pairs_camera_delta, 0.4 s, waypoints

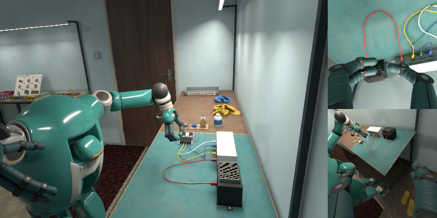R -277 135 494, 59 37 72, 48 56 -68, 126, tips 0 -75 146, 12 74 147, -12 74 147. L 70 135 988, 37 91 15, 52 -34 79, 20, tips 0 19 129, 12 -18 130, -12 -18 131. Base. Camera 631, -7 -95 -31

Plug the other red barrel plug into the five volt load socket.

R: position x=+0 y=+0 z=+0 | L: position x=-5 y=-5 z=+5 rotation rx=+0.7 ry=+1.3 rz=-0.2 grip=-1 thumb thumb_x=+0 thumb_y=+0 thumb_z=+0 index index_x=+0 index_y=+0 index_z=+0 middle middle_x=+0 middle_y=+0 middle_z=+0
